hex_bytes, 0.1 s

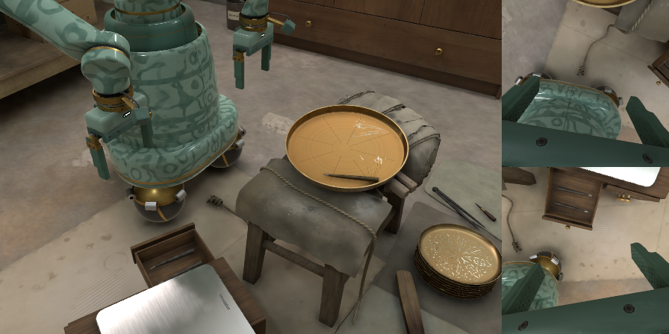R -244 513 690, -1 100 1, -53 0 -85, 110. L 8 484 1002, -1 100 1, -53 0 -85, 110. Camera 991, 0 61 79, 100 0 0

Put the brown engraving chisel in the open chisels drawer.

8018038848008008000007FA7FA880800800800000
